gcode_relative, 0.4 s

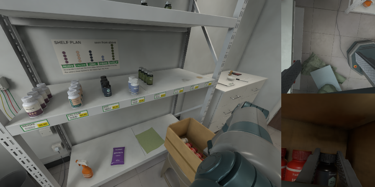R 94 -773 232, -20 -23 -95, -96 26 14, 38. L 503 549 1105, 0 0 -100, 0 -100 0, 128. Base. Head -40 28. Camera 123 -60 1107, 68 -57 -46, -64 -77 0

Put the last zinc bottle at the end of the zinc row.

T1 G91 G1 X-0.6 Y0.4 Z15.3 A0.0 B0.0 C0.2 S28.3
